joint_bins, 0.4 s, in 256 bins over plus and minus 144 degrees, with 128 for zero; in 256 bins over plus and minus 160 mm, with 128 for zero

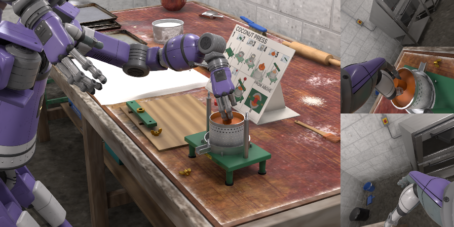R joints 90 131 -28 122 105 -76 114, 302 -458 1324, 72 32 -61, 12 -93 -34, 96, tips 15 -12 123, 21 106 124, 4 106 125, -13 107 122. L joints 77 24 -39 77 72 -78 -61, 598 72 976, 28 -1 -96, -2 100 -2, 19, tips 15 -31 124, 24 -65 125, 6 -64 125, -10 -44 56. Torso joints 462. Base. Camera 482 -1534 1678, -3 92 -40, 100 3 -3

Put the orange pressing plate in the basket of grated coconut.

128 128 128 128 128 128 128 255 128 128 128 128 128 128 128 128 128 128 128 128 128 128 128 128 128 128 128 68 126 154 138 130 113 133 129 113 134 128 128 128 128 128 128 128
